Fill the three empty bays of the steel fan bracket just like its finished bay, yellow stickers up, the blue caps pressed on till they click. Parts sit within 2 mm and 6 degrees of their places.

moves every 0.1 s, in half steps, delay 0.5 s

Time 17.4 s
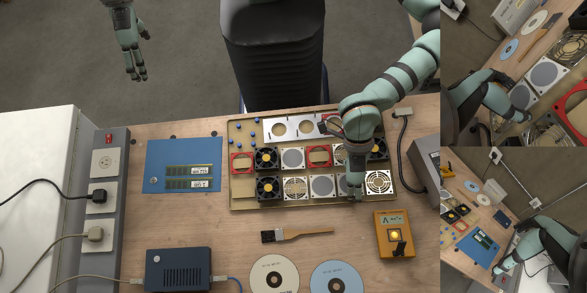C565 R429663374500600500496500400080t513490603i518589604m503590605e373645438 L532748326500600499502501600064t513499604i518423605m503422605e588704401

hold
hold
L499498503t499494500i500506500m500505500
hold
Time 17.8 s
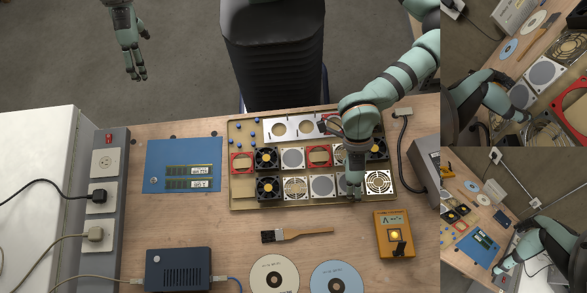C565 R429663374500600500496500400080t513490603i518589604m503590605e373645438 L532749327500600499502501600064t513499604i518423605m503422605e588704402

Lt500494500i500506500m500505500
L501496502t500498500i500501500m500500501
Lt500496500i500502500
hold
L502486504t500495500i500503500m500502499
L502470504
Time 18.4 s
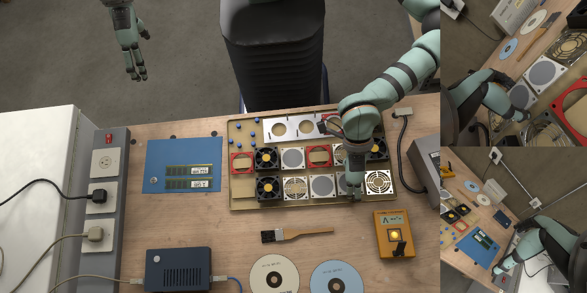C565 R429663374500600500496500400080t513490603i518589604m503590605e373645438 L532749327500600499502501600058t513496604i518426605m503426605e588704401

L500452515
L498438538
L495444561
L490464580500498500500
